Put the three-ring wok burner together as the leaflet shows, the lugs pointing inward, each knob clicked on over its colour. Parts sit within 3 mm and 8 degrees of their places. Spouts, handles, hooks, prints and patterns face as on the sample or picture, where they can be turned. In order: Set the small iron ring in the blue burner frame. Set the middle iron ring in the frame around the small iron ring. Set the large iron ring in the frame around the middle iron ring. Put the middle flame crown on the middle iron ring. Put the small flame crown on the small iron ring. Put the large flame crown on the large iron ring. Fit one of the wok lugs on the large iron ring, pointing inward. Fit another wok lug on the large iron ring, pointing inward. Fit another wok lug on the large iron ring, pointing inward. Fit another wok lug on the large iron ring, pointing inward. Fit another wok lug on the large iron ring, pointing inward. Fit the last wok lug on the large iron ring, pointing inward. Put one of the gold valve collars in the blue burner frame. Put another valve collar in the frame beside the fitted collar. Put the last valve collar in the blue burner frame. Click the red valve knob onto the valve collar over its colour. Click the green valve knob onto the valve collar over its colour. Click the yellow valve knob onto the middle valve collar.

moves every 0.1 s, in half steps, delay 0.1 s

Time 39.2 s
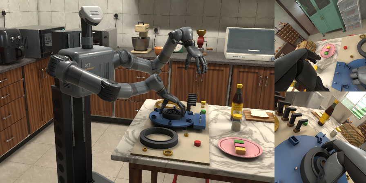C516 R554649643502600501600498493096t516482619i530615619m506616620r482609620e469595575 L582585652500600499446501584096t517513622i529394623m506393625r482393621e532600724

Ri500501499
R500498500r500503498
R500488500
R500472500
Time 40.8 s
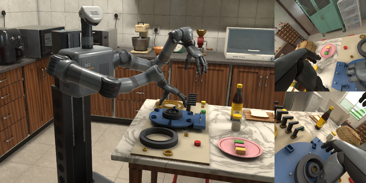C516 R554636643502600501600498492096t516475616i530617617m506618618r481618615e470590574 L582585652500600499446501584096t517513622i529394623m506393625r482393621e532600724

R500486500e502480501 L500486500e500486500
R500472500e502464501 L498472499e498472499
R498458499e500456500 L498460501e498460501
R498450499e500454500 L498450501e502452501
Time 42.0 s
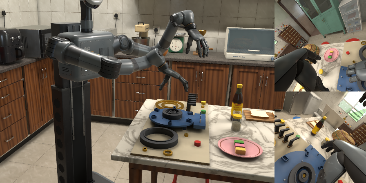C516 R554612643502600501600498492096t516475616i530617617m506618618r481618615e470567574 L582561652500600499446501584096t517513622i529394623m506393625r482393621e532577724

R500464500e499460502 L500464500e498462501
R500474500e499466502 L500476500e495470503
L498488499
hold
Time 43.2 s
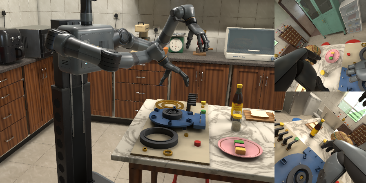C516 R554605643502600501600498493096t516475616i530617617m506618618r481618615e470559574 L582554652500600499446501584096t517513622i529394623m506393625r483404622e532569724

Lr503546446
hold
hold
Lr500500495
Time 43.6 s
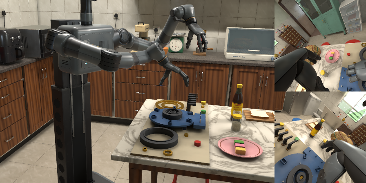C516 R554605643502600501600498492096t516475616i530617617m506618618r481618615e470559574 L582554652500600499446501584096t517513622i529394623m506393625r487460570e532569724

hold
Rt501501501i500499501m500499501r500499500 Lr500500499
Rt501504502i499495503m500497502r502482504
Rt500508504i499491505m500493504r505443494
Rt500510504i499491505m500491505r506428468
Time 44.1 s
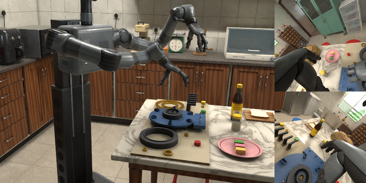C516 R554605643502600501600498492096t517478618i530614619m506617619r482607618e470559574 L582554652500600499446501584096t517513622i529394623m506393625r487460567e532569724

Rt500508504i499493504m500492505r504445451
Rr501477459
Ri500498501
Rr500500493
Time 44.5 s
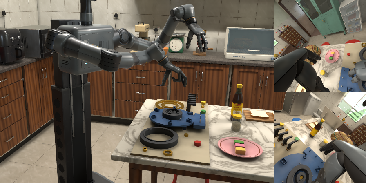C516 R554605643502600501600498492096t517487622i529606623m506608624r487540571e470559574 L582554652500600499446501584096t517513622i529394623m506393625r487460567e532569724

hold
R498508499e500506500 L498508499e500508500
R498522499e500522500 L498524499e500524500
R500538500e499538502 L500540500e500538500
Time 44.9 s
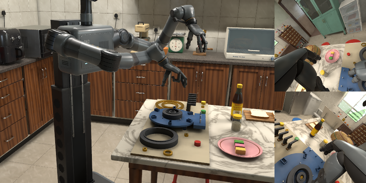C516 R554607643502600501600498492096t517487622i529606623m506607625r487540567e470559574 L582556652500600499446501584096t517513622i529394623m506393625r487460567e532570724

R502548501e499546502 L502548501e498546501
R500552500e499546502 L500550500e498546501
R500546500e500542500 L500546500e498544501
R498538499e500540500 L498540499e500540500
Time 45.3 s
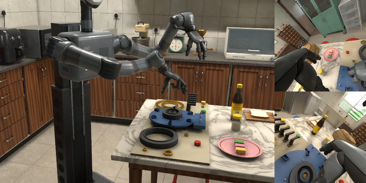C516 R554617643502600501600498493096t517487622i529606623m506607625r487540567e470568574 L582566652500600499446501584096t517513622i529394623m506393625r487460567e531579725

R498530499e502536501 L498530499e504534499
R500516500e502524501 L500516500e507520498
hold
L498498499
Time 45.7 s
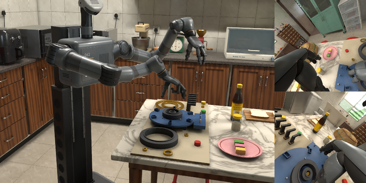C516 R554623643502600501600498492096t517487622i529606623m506607625r487540567e470576574 L582572652500600499446501584096t517513622i529394623m506393625r487460567e532586725

hold
hold
hold
B500500507
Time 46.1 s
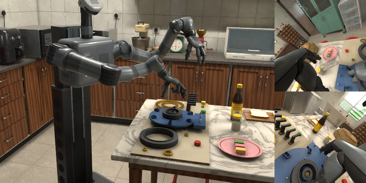C516 R554622643502600501600498492096t517487622i529606623m506607625r487540567e470576574 L582571652500600499446501584096t517513622i529394623m506393625r487460567e532586725

B500500522
L499500502 B500500541
R498500506 L500500506 B500500556
L500500508 B500500564
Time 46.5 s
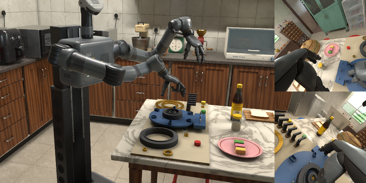C516 R555623653502600501600498500096t517487622i529606623m506607625r487540567e474576577 L582571664500600500439500580096t517513622i529394623m506393625r487460567e528586731

B500500566
B500500563
R499498498500498500500 B500500553
B500500539
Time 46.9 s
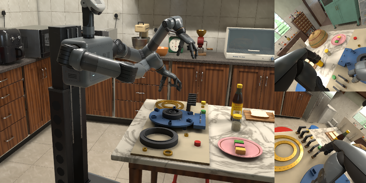C516 R553623679502600501598498520096t517487622i529606623m506607625r487540567e489576588 L577571695500600499425501566096t517513622i529394623m506393625r487460567e511586749

R501500498500500500500 B500500520
R501500496 L502500494
R502500494
hold
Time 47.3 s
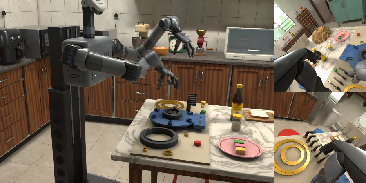C516 R551623686502600501597498526096t517487622i529606623m506607625r487540567e494576593 L575572703500600499422501562096t517513622i529394623m506393625r487460567e504586756

hold
hold
hold
hold
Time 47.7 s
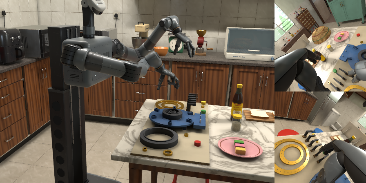C516 R552623685502600501597498525096t517487622i529606623m506607625r487540567e494576593 L575571703500600499422501562096t517513622i529394623m506393625r487460567e504586755

hold
R500496500 L500496500
R500482500e500482500 L500482500e500482500
R500466500e500464500 L500466500e500466500
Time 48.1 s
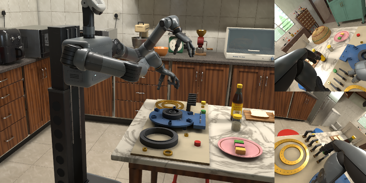C516 R552622685502600501597498525096t517487622i529606623m506607625r487540567e494576593 L575571703500600499422501562096t517513622i529394623m506393625r487460567e504586755

R498452499e500456500 L498452499e502454501
R498450499e500458500 L496450499e504454501
R500454500e500460500 L498454499e502458499
R500458500e500458500 L500460500e500460500
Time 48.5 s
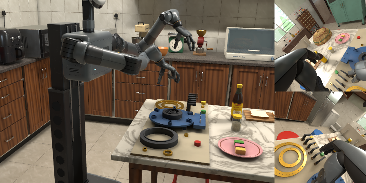C516 R552612685502600501597498525096t517487622i529606623m506607625r487540567e494567593 L575561703500600499422501562096t517513622i529394623m506393625r487460567e505577755

R500464500e500460500 L502464501e498462499
R500474500e498466499 L500474500e494468500
hold
hold
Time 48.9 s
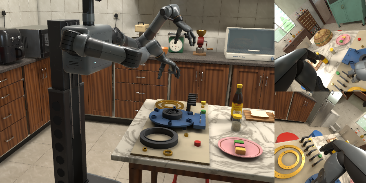C516 R552605685502600501597498525096t517487622i529606623m506607625r487540567e494559593 L575554703500600499422501562096t517513622i529394623m506393625r487460567e504569755

R501502498 L501500498
R501498498
hold
B500500498
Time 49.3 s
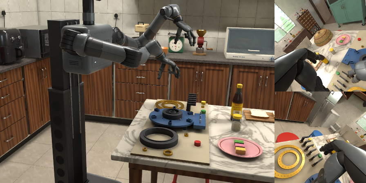C516 R552605685502600501597498525096t517487622i529606623m506607625r487540567e494559593 L575554702500600499422501562096t517513622i529394623m506393625r487460567e504569755

B500500490
B500500476
B500500459
L502500494 B500500445
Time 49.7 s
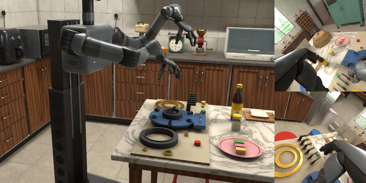C516 R553605680502600501598498521096t517487622i529606623m506607625r487540567e492558591 L577554697500600499425501566096t517513622i529394623m506393625r487460567e507569753

B500500435
R499498496 L500498494 B500500430
R499498498 B500500428
B500500430
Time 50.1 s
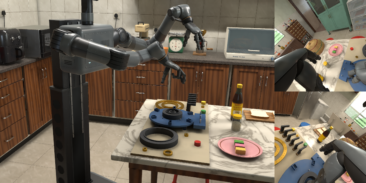C516 R555605654502600501600498502096t517487622i529606623m506607625r487540567e479558579 L582554665500600499439500579096t517513622i529394623m506393625r487460567e523569736

B500500435
B500500444
B500500456
R499500502 L499500504 B500500471
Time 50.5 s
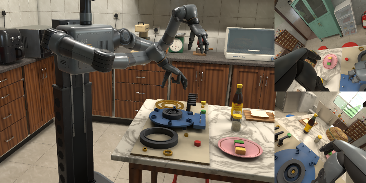C516 R552605629502600501599498483096t517487622i529606623m506607625r487540567e463558570 L581554635500600499455500589096t517513622i529394623m506393625r487460567e537568715

R501500504 L500500506 B500500487
R500500506
L500500506
hold
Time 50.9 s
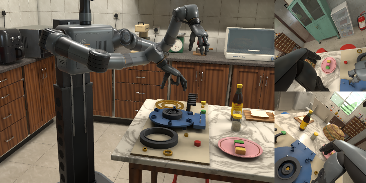C516 R551605625502600501598498479096t517487622i529606623m506607625r487540567e458559568 L580554630500600499458501591096t517513622i529394623m506393625r487460567e540569709

hold
hold
hold
hold
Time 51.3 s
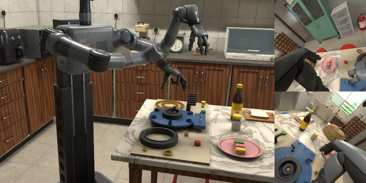C516 R551605625502600500598498480096t517487622i529606623m506607625r487540567e458559568 L580554631500600499458501591096t517513622i529394623m506393625r487460567e540569709

hold
hold
hold
hold
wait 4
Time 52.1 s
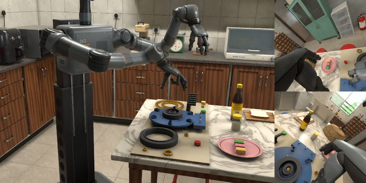C516 R551605625502600500598498479096t517487622i529606623m506607625r487540567e458559568 L580554631500600499458501591096t517513622i529394623m506393625r487460567e540569709

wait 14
R498502493501498498500
R496506484502494499500e485520486
R493510473505488497500e473536476
R489514464506484493500e461544467
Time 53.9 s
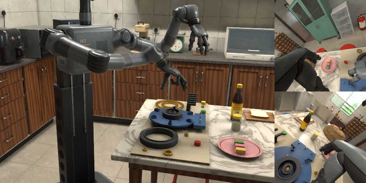C516 R551606624503600501598497481096t517487622i529606623m506607625r487540567e457560567 L580554631500600499458501591096t517513622i529394623m506393625r487460567e540569709

R484518452507482489500e446556461
R476524442506480487500e432566459
R468530432502480484500e419572462
R458536425498480483500e405574467
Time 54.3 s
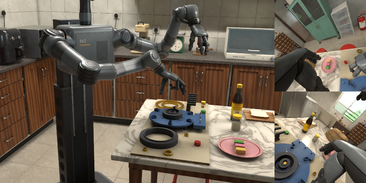C516 R547610614509599506599491495096t517487622i529606623m506607625r487540567e445572559 L580554631500600499458501591096t517513622i529394623m506393625r487460567e540569709

R448540422493482480500e393576476
R440542422489484479500e384572484
R431544426485484479500e380562493
R425542431482486483500e379552503
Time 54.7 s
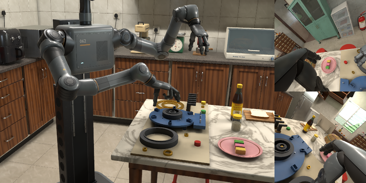C516 R537618598523597504597477509096t517487622i529606623m506607625r487540567e423588553 L580554630500600499458501591096t517513622i529394623m506393625r487460567e540569709

R423538440479488484500e383542511
R424534451477490486500e393530513
R432528461478490488500e407520517
R442522470480492491500e423512517
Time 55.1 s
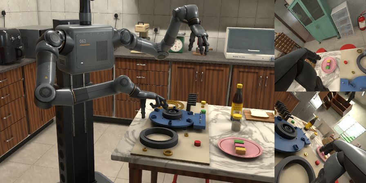C516 R521626584535593492592467523096t517487622i529606623m506607625r487540567e397597555 L580554630500600499458501591096t517513622i529394623m506393625r487460567e540569709

R454518479483494493500e441506513
R468510487488496497500e460502510
R483506493494496498500e478500505
hold
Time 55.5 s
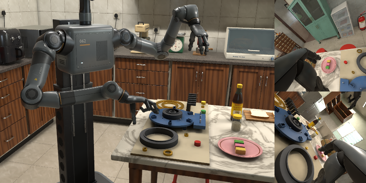C516 R510630579541590483588466532096t517487622i529606623m506607625r487540567e384599558 L580554631500600499458501591096t517513622i529394623m506393625r487460567e540569709

hold
R500498500
hold
R500502500t500509502i500498501m500497500 L498502499t500497501i500502501m500503500
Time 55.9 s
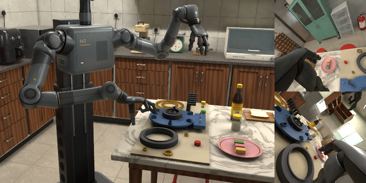C516 R510630579541589483588466533096t517487622i529606623m506607625r487540567e383599558 L580554631500600499458501591096t517513622i529394623m506393625r487460567e540569709

R498512499500502500500t500515502i499492501m500491500 L493512494499508498500t500492502i499508501m500508500
R498526499t500517501i499489501m500488500 L489528487497516495500t500488502i499511501m500512500
R498544499501502502500t500512500i499488500m500488500 L481548478496528493500t500490501i499512500m500512500
R498560499t499510500i499489500m500488500 L474566472494540490500t500489500i499511500m500512500
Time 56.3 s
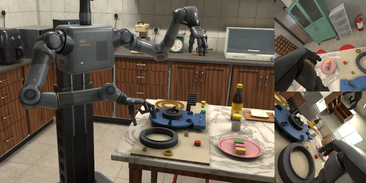C516 R509633578541589482588466532082t517501624i528598625m506599625r487540567e382600559 L578557629501600498463502593088t517506624i528402625m506401625r487460567e539571709

R498566501t499508500i499488500m500488500 L470580465492548490500t500490500i499512500m500512500
R498562501t500511500i499488500m500488500 L467588462490550489500t500490500i499512500m500512500
R498548499t500507500i499489500m500488500 L465590460490552491500t500489500i499511500m500512500
R500532500i500495500m500495500 L467590460488552491500t500490500i500505500m500505500
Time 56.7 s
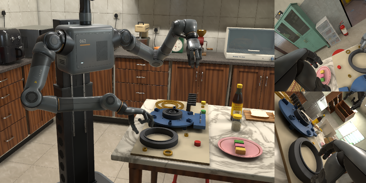C516 R509646579540590483589467532055t517512624i527583625m506585625r487540567e382604564 L572573622508599491496509600060t517493624i527417625m506416625r487460567e533582709

R500516500t500502500i500496500m500495500 L469590461486552492500i500504500m500505500
Rt500502500 L467592462485552494500t500494499i500505499m500505499r500500499
Rt501512498i499493499m500493498r500500497 L467592462487552494500t500501500i500502500m500502500r500499500
Rt500502500i500498500m500498500r500499500 L467590460486552496500t500496499i500503499m500503499r500499500
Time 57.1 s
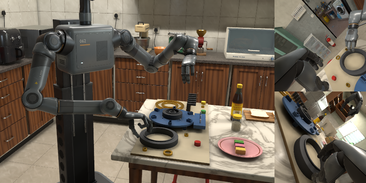C516 R509651579540590483589467532043t517517624i526577625m506577625r487540567e382605566 L565593613507597478535518592043t517483624i526424625m506424624r487460567e527591707

Rt500498500i500501500m500501500r500500501 L469590461484552498500t500501500i500498500m500499500r500500501
L471594461484550498500
L471596461485548500500i500498501
L470598463487546503500
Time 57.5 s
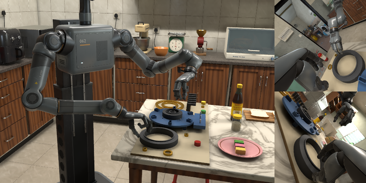C516 R509651579540590483589467532040t517519623i526575625m506576624r487540567e382605566 L558613604498594466567526569041t517482623i526424624m506425624r487460567e525597701

L474598466487542503500
L477598469489538501500
L483594477493530502500
L488582484496520501500
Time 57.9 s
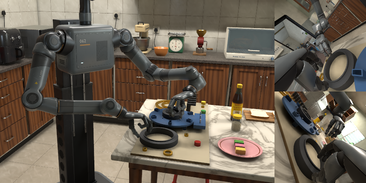C516 R509651579540590483589467532042t517517623i526576625m506576624r487540567e382605566 L552635596485590460584533542042t517483624i526424625m506424624r487460567e525600689

L494560492498510499500
L498538499498504499500
L499518502
hold
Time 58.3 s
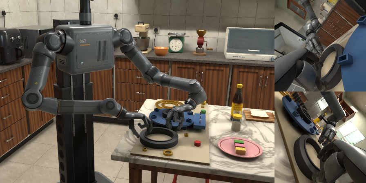C516 R509651579540590483589467532042t517517623i526576625m506576624r487540567e382605566 L550648593479589459588535532042t517483624i526424625m506424624r487460567e525601682

L500500500
hold
R500502500 L500502500
R501514498 L502514501502498501500
R501528496 L502526501
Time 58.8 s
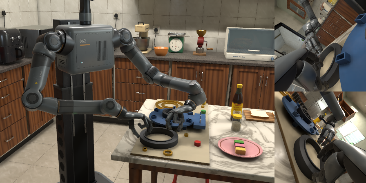C516 R509651578540590483589467532042t517517623i526576625m506576624r487540567e382605566 L550649594480589459588535533042t517483624i526424625m506424624r487460567e525601682

R501532498 L502528499
R500528500 L500526500
R500516500
L498504499
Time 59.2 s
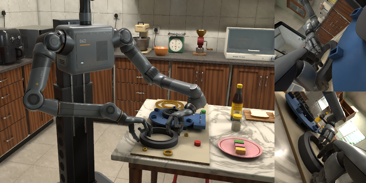C516 R509657578540590483589467532042t517517623i526576625m506576624r487540567e382607568 L551655594480589460587535534042t517483624i526424625m506424624r487460567e525602680

hold
L500500500
Rt500503500i500498500m500497500 Lt500497500i500504500m500502501
Rt500505500i500495500m500495500 Lt500495500i499506500m500504501
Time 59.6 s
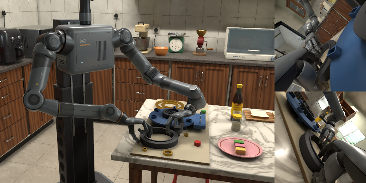C516 R509657578540590483589467532042t517517623i526576625m506576624r487540567e382607569 L551656594480589460587535534042t517483624i526424625m506424624r487460567e524602680

Lt500495500i499506500m500505500
Rt500504500i500495500m500495500 Lt500495500i499506500m500506500
Rt500504500i500495500m500495500 Lt500496500i499506500m500506500
Ri500495500m500495500 Lt500496500i499506500m500505500
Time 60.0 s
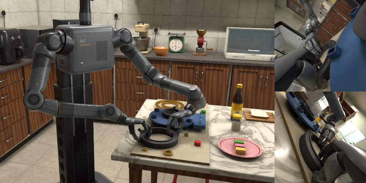C516 R509657578540590483589467532031t517523624i526570625m506570624r487540567e382607569 L551656594480589460587535534030t517477624i525431625m506430625r487460567e524602680

Rt500504500i500495500m500495500 Lt500496500i499506500m500506500
Rt500504500i500495500m500500499 Lt500496500i499507500m500500499
Rt500501500i500495500m500501500 Lt500494498i500505498m500504498r500500499
Ri500499500m500498500 Lt502480494i499510496m500510496r500500497
Rt501514497i500494498m500491498r500500498 Lt504468487i499516493m500517493
